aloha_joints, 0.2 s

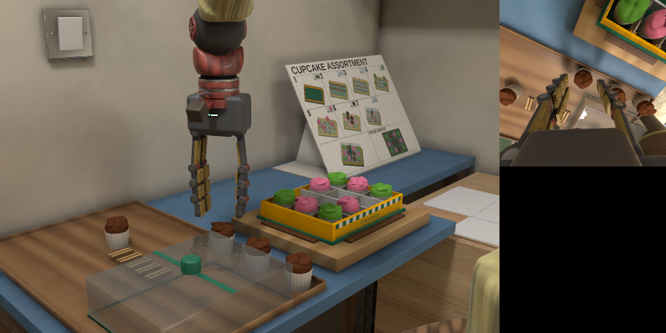R joints 50 36 27 70 0 48 37, 475 -522 89, 0 1 -100, -100 -6 0, 51. Torso joints 278. Camera 125 243 393, 35 -89 -28, -93 -36 0
[0.867, 0.622, 0.470, 1.217, 0.004, 0.834, 0.640, 0.39, 0.278]

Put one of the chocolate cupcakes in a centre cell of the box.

[0.868, 0.649, 0.480, 1.208, 0.004, 0.805, 0.639, 0.39, 0.278]
